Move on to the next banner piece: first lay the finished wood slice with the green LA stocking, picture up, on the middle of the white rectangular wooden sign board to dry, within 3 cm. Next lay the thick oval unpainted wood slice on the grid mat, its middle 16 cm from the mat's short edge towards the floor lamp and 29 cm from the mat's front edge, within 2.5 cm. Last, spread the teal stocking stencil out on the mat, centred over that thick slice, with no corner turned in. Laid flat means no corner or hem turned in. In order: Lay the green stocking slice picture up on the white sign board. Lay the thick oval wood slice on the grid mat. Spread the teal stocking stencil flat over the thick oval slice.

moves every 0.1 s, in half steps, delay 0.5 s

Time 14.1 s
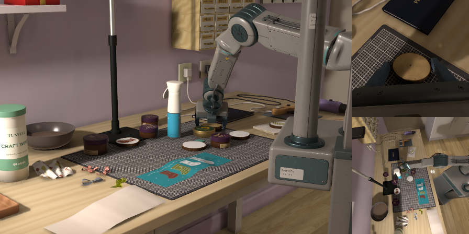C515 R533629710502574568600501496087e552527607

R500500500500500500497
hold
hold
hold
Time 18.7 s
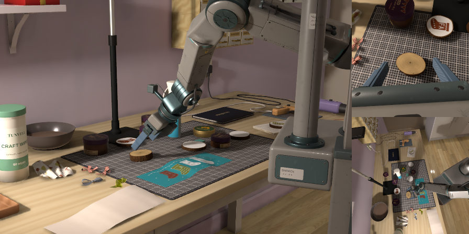C515 R477618621446578532544494590093e532510545

R550502468507484470472e527458517
R552504469508484468500e532456535
R547508473506488472500e546452581
R536500479507490479500e557456610
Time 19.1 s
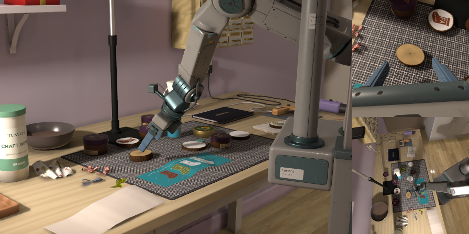C515 R481618619452582531539488591060e536502551

R530494483507488481500e552470597
R536494475509486480500e530480540
R549502465512484479500
R555504462519482482500
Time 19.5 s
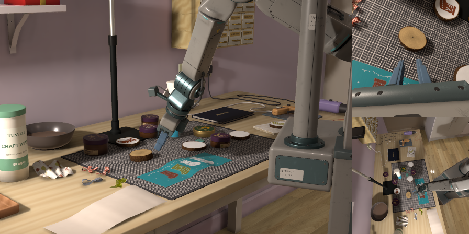C515 R492619612468589531525476594025e543492559

R559502463523480489500
R557500462526480492500
R556500464526480492500
R555502466528478493500
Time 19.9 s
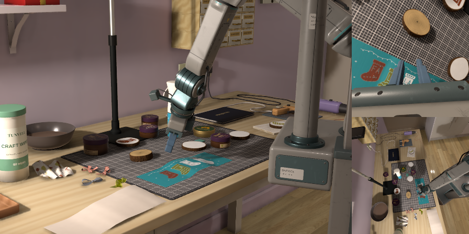C515 R498619609477591534514469594025e550488570

R552502464528478493500
R543512469526478492500
R532526479525480494500
R516532490520484494500
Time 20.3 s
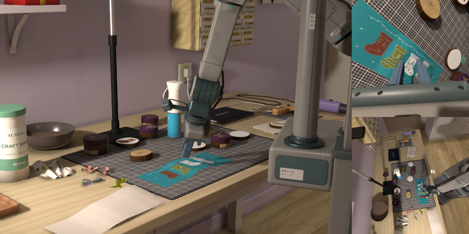C515 R510619601480587546497453588025e549485559

R506528496515488496500
R502516501
R502506501503498499500
hold
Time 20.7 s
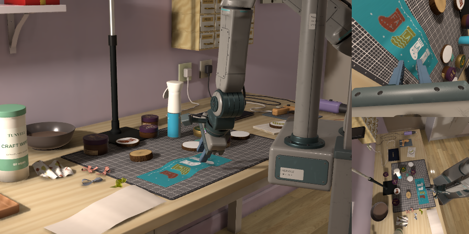C515 R521620594476577558480437575025e547487554

hold
R500500500
hold
R499502502
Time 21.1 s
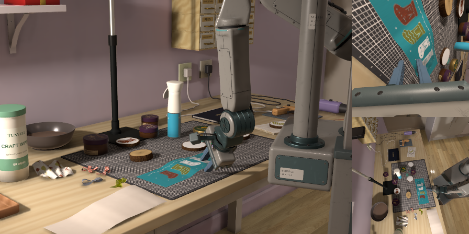C515 R523625592472571564472430565025e540495551

R497510512
R493514519500502500500
R485510517
R478500510
R469496501
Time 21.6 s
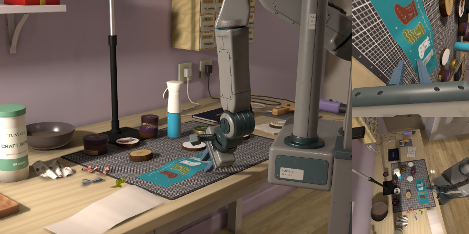C515 R523625592472571565471430565025e540495551

R468494492
R468490483
R467492476e500496471
R462494467e499500464
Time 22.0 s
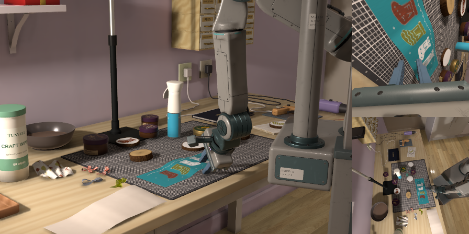C515 R522627595473571565472430565025e539497553

R462496463499500502500e496502465
R466498464498506504500e496504476
R470500469499512506500e496506489
R472500470498520508500e495510496
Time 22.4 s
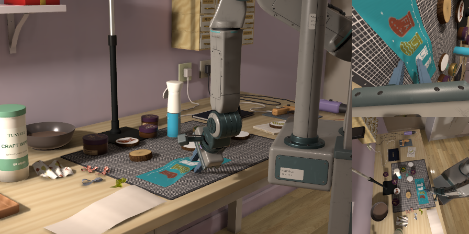C515 R515626594473571565472430565025e539497550

R474498470497528512500e494512499
R473498468496532514500e492512498
R473500468496534514500e492516494
R475502469497532512500e491516496
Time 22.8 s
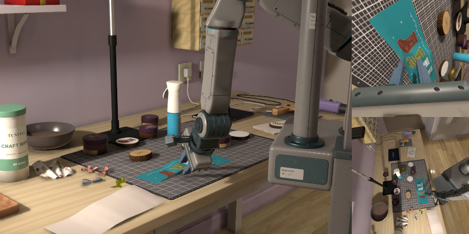C515 R506625586473571565475429566025e538497543

R478502470496528509500e491516505
R483500479497520507500e493512506
R491500487497514505500
hold
